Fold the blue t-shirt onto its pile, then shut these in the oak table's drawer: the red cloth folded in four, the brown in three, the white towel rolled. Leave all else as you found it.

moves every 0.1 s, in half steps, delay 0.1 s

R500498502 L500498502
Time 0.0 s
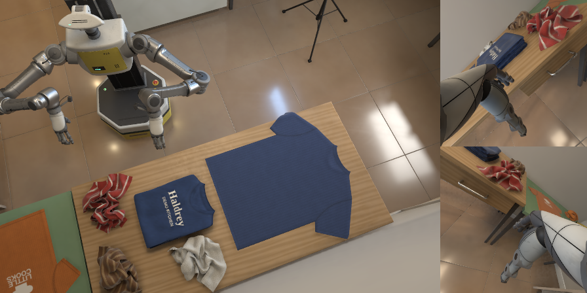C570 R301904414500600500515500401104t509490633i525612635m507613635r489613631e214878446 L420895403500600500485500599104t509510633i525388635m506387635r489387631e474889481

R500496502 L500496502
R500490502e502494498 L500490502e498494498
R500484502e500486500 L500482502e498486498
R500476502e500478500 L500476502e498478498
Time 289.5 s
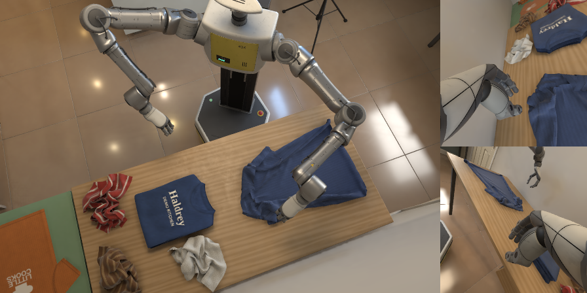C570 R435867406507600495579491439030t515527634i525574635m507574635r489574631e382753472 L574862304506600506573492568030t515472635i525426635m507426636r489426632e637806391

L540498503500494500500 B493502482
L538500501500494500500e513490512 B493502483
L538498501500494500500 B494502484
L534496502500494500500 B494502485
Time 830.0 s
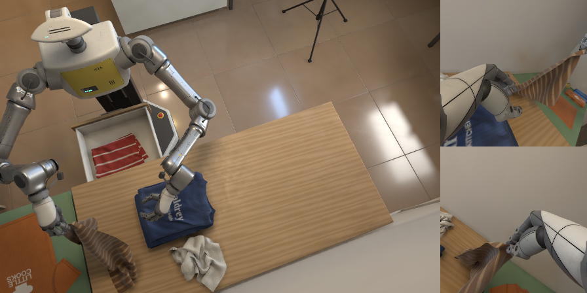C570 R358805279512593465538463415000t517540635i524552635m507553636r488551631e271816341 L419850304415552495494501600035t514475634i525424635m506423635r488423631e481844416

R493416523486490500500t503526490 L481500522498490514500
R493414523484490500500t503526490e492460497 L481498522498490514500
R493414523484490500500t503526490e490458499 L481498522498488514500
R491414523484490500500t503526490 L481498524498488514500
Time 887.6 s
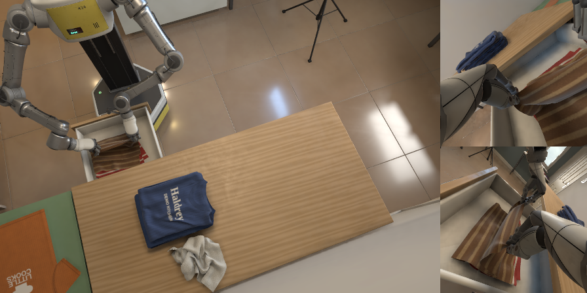C570 R331919393504599489597499525000t517540635i525553635m507555637r488551631e241859446 L383919411504599490468511594000t518453634i526441637m505447636r489449632e443856494

R489520525498500500500t503525490 L493522525498500500500t502479491
R489520525498500500500t503525490 L493520525496500500500t502479491
R491520523498500500500t503525490 L493520525t502479491
R491522523t503525490 L493522523498500500500t502479491
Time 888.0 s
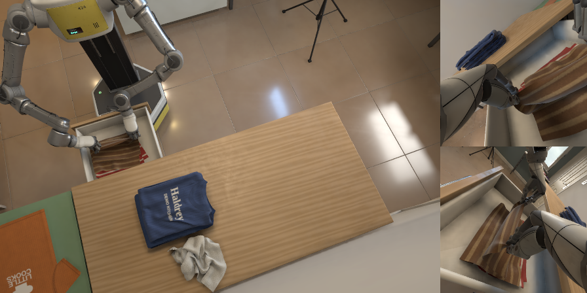C570 R329923398505599488597498525000t517540635i525553635m507555637r488551631e238862451 L382923415504599488468513594000t518453634i526441637m505447636r489449632e442860497

R489522523t503525490 L493522523t502479491
R491522521t503525490 L493522523t502479491
R491522523t503525490 L493522523t502479491e495510507
R491524523t503525490 L493524523t502479491e495508507
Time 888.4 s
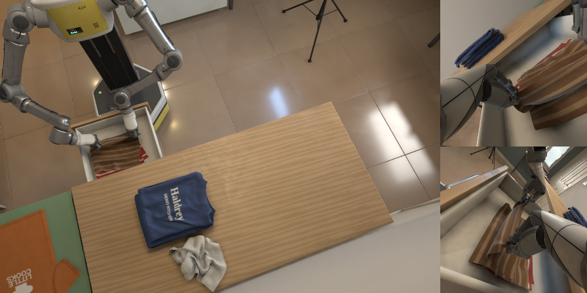C570 R328928402505599487597498525000t517540635i525553635m507555637r488551631e236864454 L380928420505599487468514594000t518453634i526441637m505447636r489449632e441863501

R489522521t503525490 L493524523t502479491
R492520519t503525490 L495520522t502479491
R492516515t503525490 L496514516t502479491
R494514513t503525490 L496514514t502479491
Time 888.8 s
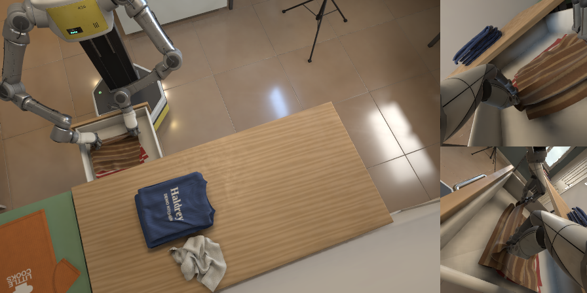C570 R326933406505599487597498525000t517540635i525553635m507555637r488551631e235866458 L379932424505599487468514594000t518453634i526441637m505447636r489449632e440865503

R495514511t503525490 L496514514t502479491
R495510509t503525490 L499510512t502479491
Rt503525490 Lt502479491
Rt503525490 Lt502479491
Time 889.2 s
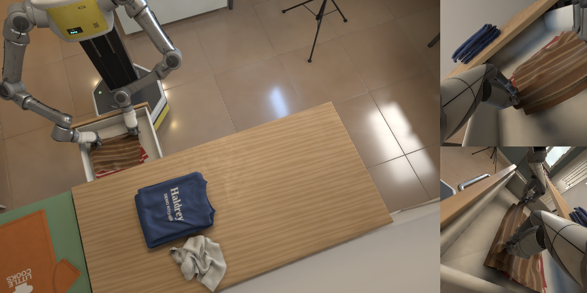C570 R326935408505599487597498525000t517540635i525553635m507555637r488551631e234867460 L378935426504599487468514594000t518453634i526441637m505447636r489449632e439867505

Rt503525490 Lt502479491
Rt503525490 Lt502479491
Rt503525490 Lt502479491
R498494500t503525490 L500494502t502479491
R498476498t503525490 L500476500502500500500t502479491
R498456498502502502500t503525490 L502456498504500500500t502479491e514480486
R498448498504502502500t503525490 L502448498504500502500t502479491e516476482
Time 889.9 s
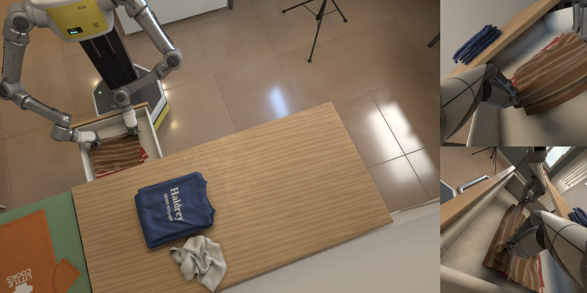C570 R326932408505599488597498525000t517540635i525553635m507555637r488551631e234866459 L378932426504599488468513594000t518453634i526441637m505447636r489449632e440866504

R501450494506500503500t503525490 L502450496504500502500t502479491
R501456488t503525490 L505454489504500500500t502479491
R504458482504500502500t503525490 L508460483504500500500t502479491
R504462480504500502500t503525490 L508462481504500500500t502479491
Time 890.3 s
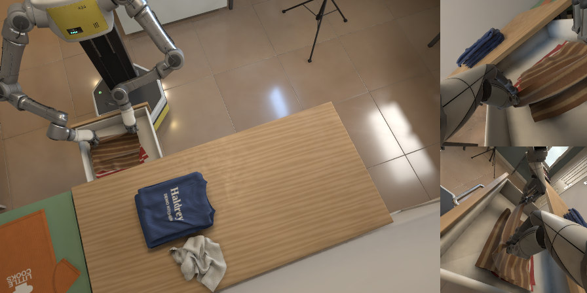C570 R326922406504599490597499524000t517540635i525553635m507555637r488551631e233862455 L379921423503600491468510594000t518453634i526441637m505447636r489449632e443862501

R507462479504500502500t503525490 L508462481504500500500t502479491e509474477
R507460479504500502500t503525490 L510462481504500500500t502479491e509472477
R505460478504500500500t503525490 L509460479504500500500t502479491e507474479
R505460478504500500500t503525490 L508460481t502479491e506476481
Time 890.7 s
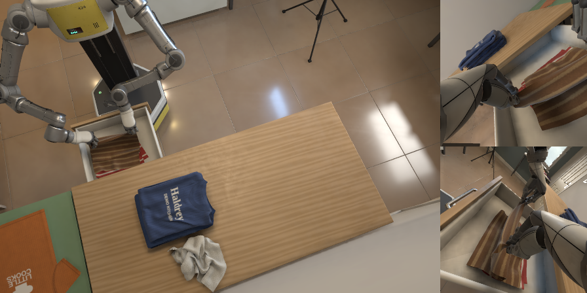C570 R328913401503600493597499524000t517540635i525553635m507555637r488551631e235858449 L381913418502600494468506595000t518453634i526441637m505447636r489449632e445855496

R505462476504500502500t503525490 L509462479502500502500t502479491
R508470471t503525490 L511472473504500502500t502479491
R510478465504500502500t503525490 L514478465504500500500t502479491
R512480463t503525490 L514480463504498500500t502479491
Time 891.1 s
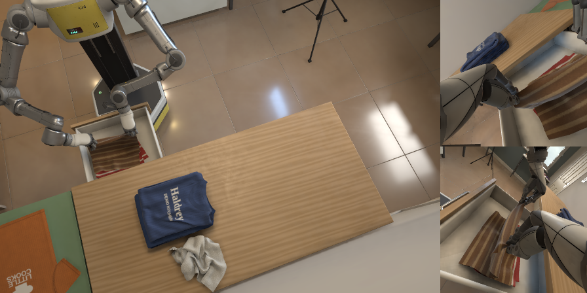C570 R330906394502600496597499525000t517540635i525553635m507555637r488551631e239854443 L383906412501600497468504595000t518453634i526441637m505447636r489449632e446851492

R512480463504500502500t503525490 L514480463t502479491
R510480463t503525490 L514480465502500500500t502479491e499476478
R510478463502502502500t503525490 L514480465504500500500t502479491e499474478
R510478463502502502500t503525490 L514480463504500502500t502479491e496476479
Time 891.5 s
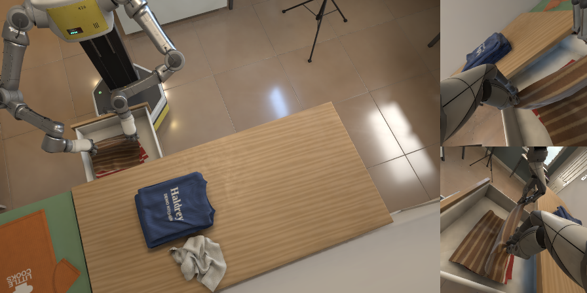C570 R333903387501600498597500525000t517540635i525553635m507555637r488551631e244851438 L385903405501600499468501595000t518453634i526441637m505447636r489449632e445848488

R512482463502500500500t503525490 L515482461t502479491e494480479
R513490461502500500500t503525490 L517490462t502479491
R511498459t503525490 L517498462500500500500t502479491
R513500457t503525490 L517502460t502479491
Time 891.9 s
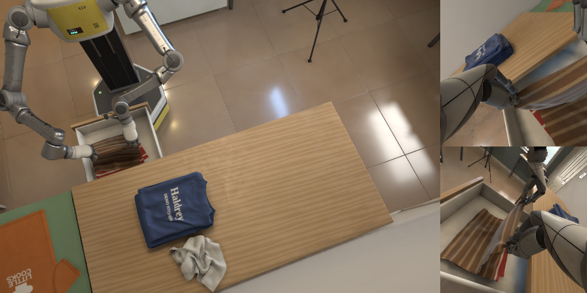C570 R336900378501600500597499524000t517540635i525553635m507555637r488551631e251848433 L388900396500600501468499595000t518453634i526441637m505447636r489449632e444843484

R513500459t503525490 L517502460t502479491
R513500459t503525490 L517500460t502479491
R513502461t503525490 L515502461t502479491
R510508469t503525490 L514510467t502479491e484494484
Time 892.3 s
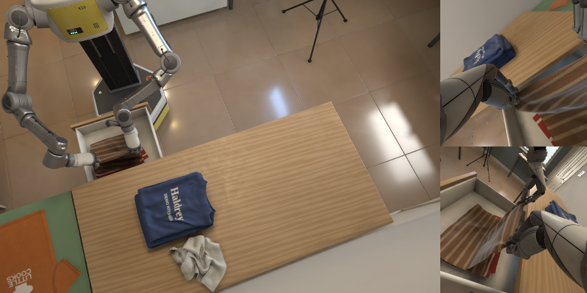C570 R339901369501600501597499524000t517540635i525553635m507555637r488551631e261844429 L391901387500600501468499595000t518453634i526441637m505447636r489449632e441842480

R507514475t503525490 L511516473t502479491e482498486
R507516477t503525490 L511518477t502479491e481502490
R506518481t503525490 L510518483t502479491
R501516492t503525490 L505516495t502479491
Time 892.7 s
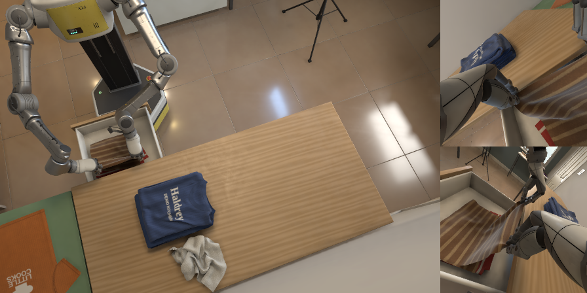C570 R341905363501600501597499524000t517540635i525553635m507555637r488551631e270842426 L394905380500600501468499595000t518453634i526441637m505447636r489449632e438841477

R498512504498498502500t503525490 L499514506498498500500t502479491
R495510509t503525490 L499514512t502479491
R495510511t503525490 L498512514t502479491
R494510513t503525490 L498510516t502479491
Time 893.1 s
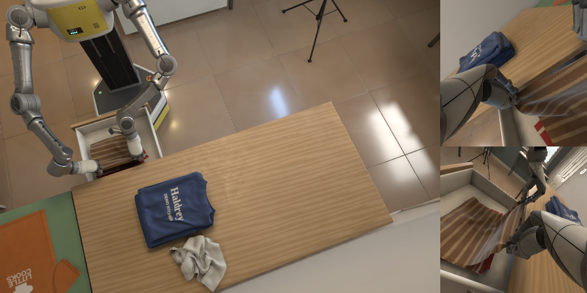C570 R341908363500600500597500525000t517540635i525553635m507555637r488551631e273842426 L393908381500600500467500594000t518453634i526441637m505447636r489449632e436843478

R492508517t503525490 L498510518t502479491
R491506521t503525490 L496508520t502479491
R492504519t503525490 L496506520t502479491
Rt503525490 Lt502479491
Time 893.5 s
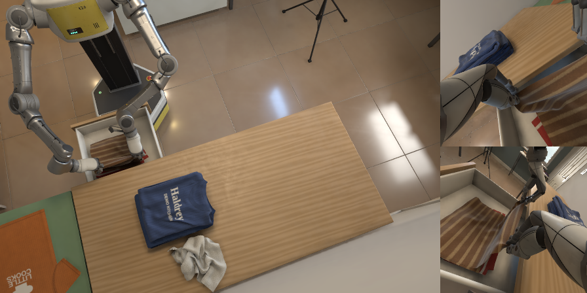C570 R340910366500600500597500525000t517540635i525553635m507555637r488551631e269845428 L392910384500600500467500594000t518453634i526441637m505447636r489449632e437845480

R497500506t503525490 L499502506t502479491
Rt503525490 Lt502479491
Rt503525490 L502500504t502479491
Rt503525490 Lt502479491
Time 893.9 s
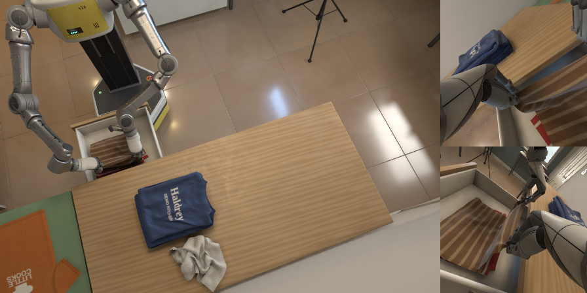C570 R340910367500600500597500525000t517540635i525553635m507555637r488551631e268846429 L392910385500600500467500594000t518453634i526441637m505447636r489449632e437845480

Rt503525490 Lt502479491
Rt503525490 Lt502479491
Rt503525490 Lt502479491
R495496509t503525490 L499498510t502479491
R489492523498500500500t503525490 L493494523498500498500t502479491
R486490533496500500500t503525490 L490490533496500498500t502479491
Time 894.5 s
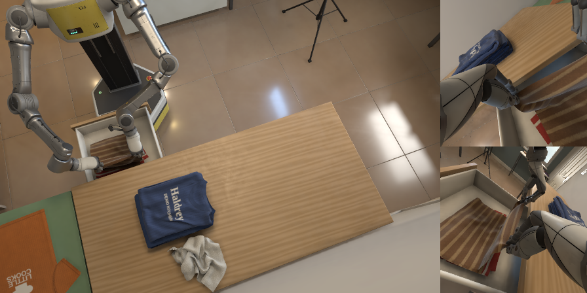C570 R340910368500600500597500525000t517540635i525553635m507555637r488551631e267846429 L392910386500600500467500594000t518453634i526441637m505447636r489449632e438845481

R485488539496500498500t503525490 L490490535496500500500t502479491e514504514
R486492535496500498500t503525490 L492494533496500500500t502479491e513504512
R489500529t503525490 L492500529t502479491
R489504527498500500500t503525490 L493504525498500498500t502479491
